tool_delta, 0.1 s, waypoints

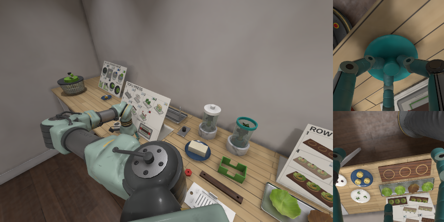R 390 193 -282, 0 100 0, -17 0 99, 142, tips 0 -82 147, 71 41 147, -71 41 147. L -213 609 551, 0 100 0, -62 0 78, 20, tips 0 24 144, 13 -7 142, -13 -7 142. Base. Head 80 34. Camera 1496, 0 56 83, 100 0 0

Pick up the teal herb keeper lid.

R499500500500500500500 L500499478500500500485t500482491i479512486m520513486 B500500500 E499500
